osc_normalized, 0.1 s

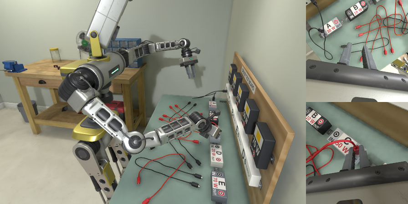R 599 48 900, 48 57 -67, 76 -64 1, 12. L 449 390 1085, 31 -31 -90, -72 -70 -1, 27. Base. Camera 492 -785 1474, -22 87 -44, 97 24 -3

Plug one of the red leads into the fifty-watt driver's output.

[0.000, 0.000, 0.000, 0.000, 0.000, 0.000, 1.00, 0.000, 0.000, 0.000, 0.000, 0.000, 0.000, 0.51, 0.000, 0.000, 0.000]
